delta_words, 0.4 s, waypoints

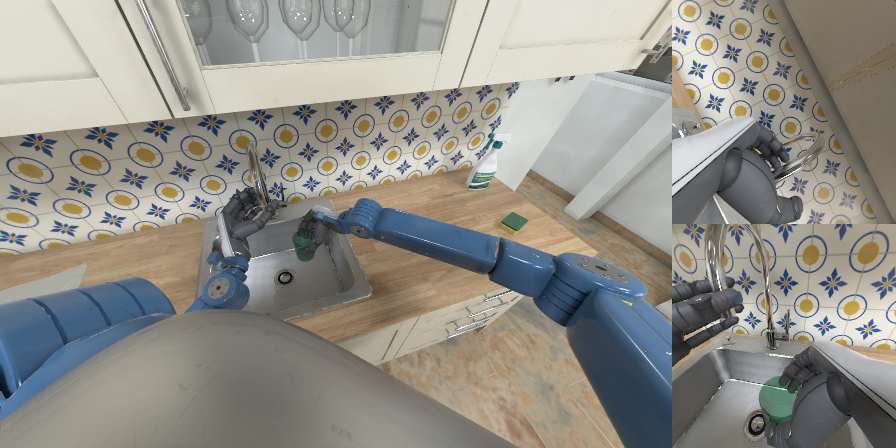R -106 611 510, -55 82 -14, -23 2 97, 62, tips 21 25 176, 30 110 178, 6 107 178, -18 102 173, -39 104 155. L -211 439 528, 60 -22 77, 79 1 -62, 60, tips 21 -26 177, 30 -107 177, 6 -107 178, -18 -107 173, -39 -110 155. Camera 1591, 0 72 70, 100 0 0

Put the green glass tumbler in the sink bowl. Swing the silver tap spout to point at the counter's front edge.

R left 70 down 70 away 10 tipaway 1 ccw 2 close 15t503518497i499488498m500493499r500500500l500500500 L left 30 down 10 near 40 open 1t500500500i500500501m500500500r500500500l500500500
